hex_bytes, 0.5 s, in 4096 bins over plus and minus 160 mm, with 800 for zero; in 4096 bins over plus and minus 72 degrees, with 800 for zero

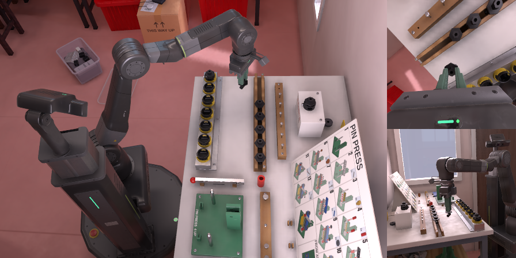R 70 1054 932, 0 100 0, -57 0 -82, 16. Base. Camera 1155, -9 82 56, 99 11 0

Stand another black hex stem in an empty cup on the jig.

464A2671280780BC49FFF800800800
